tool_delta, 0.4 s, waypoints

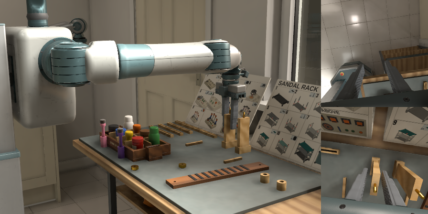R 265 439 1641, 0 100 0, 51 0 -86, 36. L -372 317 1990, 0 100 0, 86 0 51, 54. Base. Camera 541, 0 22 98, 100 1 0

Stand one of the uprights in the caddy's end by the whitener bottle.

R500500530500500500500 L500500500 B500500500
